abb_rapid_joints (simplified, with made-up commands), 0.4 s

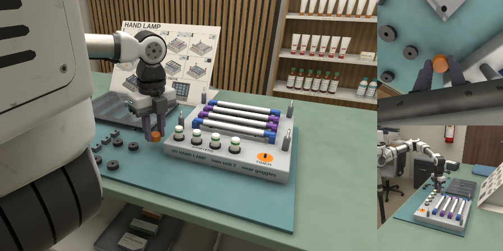R joints -74 100 92 118 83 83 77, 656 109 50, 0 0 -100, 86 -51 0, 29. Torso joints 620. Base. Camera 145 -184 394, 82 32 -48, 36 -93 1
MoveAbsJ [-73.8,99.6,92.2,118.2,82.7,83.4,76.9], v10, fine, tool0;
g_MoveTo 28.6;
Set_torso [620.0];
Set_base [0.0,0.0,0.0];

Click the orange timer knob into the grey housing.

MoveAbsJ [-70.6,104.5,85.1,118.0,75.0,87.4,73.1], v200, fine, tool0;
g_MoveTo 0.0;
Set_base [0.0,0.1,0.0];
